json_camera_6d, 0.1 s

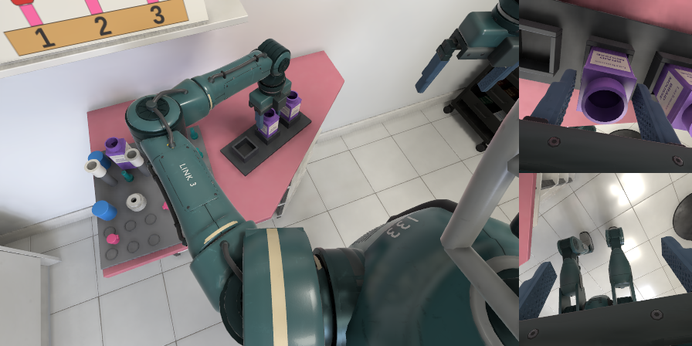R 358 -163 470, -1 44 90, 100 -3 3, 110. L 26 -163 753, -2 44 90, 74 -60 31, 59. Base. Camera 705, 1 -44 -90
{"right": {"position": [0.358, -0.163, 0.470], "rotation": [-0.037, -0.899, 0.436, 0.999, -0.029, 0.025], "gripper": 0.110}, "left": {"position": [0.026, -0.163, 0.753], "rotation": [-0.678, -0.665, 0.314, 0.735, -0.601, 0.313], "gripper": 0.059}, "base": [0.000, 0.000, 0.000]}

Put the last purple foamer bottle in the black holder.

{"right": {"position": [0.358, -0.163, 0.469], "rotation": [-0.037, -0.900, 0.435, 0.999, -0.029, 0.025], "gripper": 0.110}, "left": {"position": [0.014, -0.180, 0.711], "rotation": [-0.645, -0.691, 0.327, 0.764, -0.572, 0.299], "gripper": 0.059}, "base": [0.000, 0.000, 0.000]}
